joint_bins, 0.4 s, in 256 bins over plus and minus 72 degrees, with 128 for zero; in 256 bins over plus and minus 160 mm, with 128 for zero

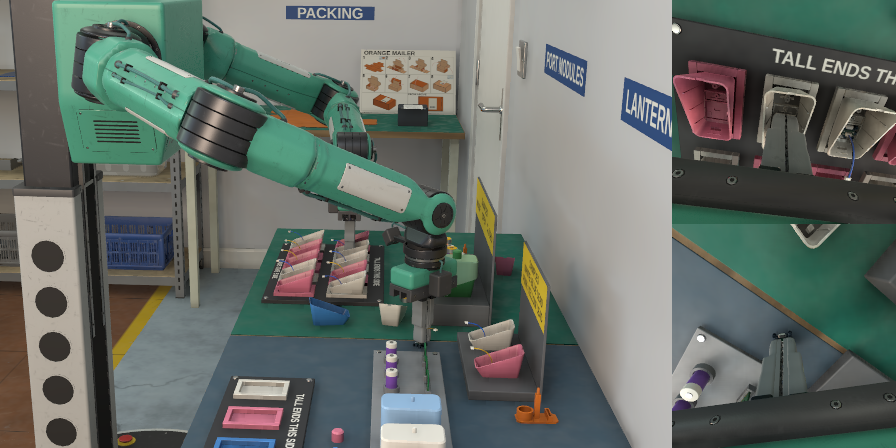R joints 80 53 -106 87 -95 66 -100, 610 -373 823, 0 0 -100, 69 73 1, 1. L joints 66 27 -92 109 66 -85 84, 468 52 835, -1 0 -100, 2 -100 0, 0. Torso joints 676. Base. Camera 560 -1728 1382, -6 96 -27, 100 7 1

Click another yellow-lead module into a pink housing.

128 128 128 128 128 128 128 0 128 128 128 127 128 128 127 0 128 128 128 128
